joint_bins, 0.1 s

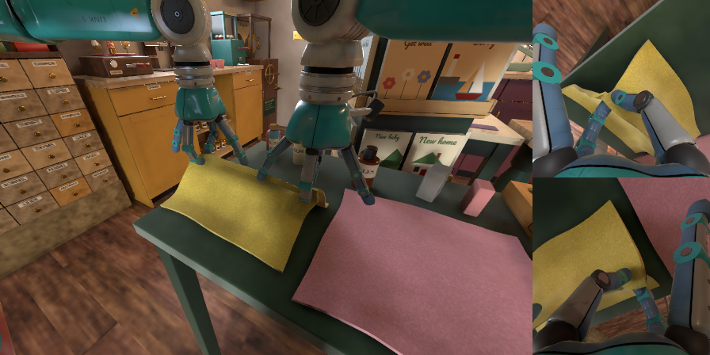R joints 81 -6 -66 61 70 -92 -113, 396 137 67, 0 1 -100, -98 -22 0, 2, tips 0 7 119, 82 0 120, 0 22 121, -79 0 120. L joints 42 73 -45 119 -102 89 64, 386 349 68, 0 0 -100, 97 22 1, 3, tips 0 -6 119, 80 0 120, 0 -22 120, -79 0 121. Torso joints 428. Base. Head 34 32. Camera 151 50 242, 70 48 -53, 56 -83 0

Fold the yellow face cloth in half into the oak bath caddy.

123 126 131 126 122 127 125 0 128 128 128 128 128 128 128 128 128 128 128 128 125 126 129 126 125 128 127 0 128 128 128 128 128 128 128 128 128 128 128 128 135 128 128 128 128 128
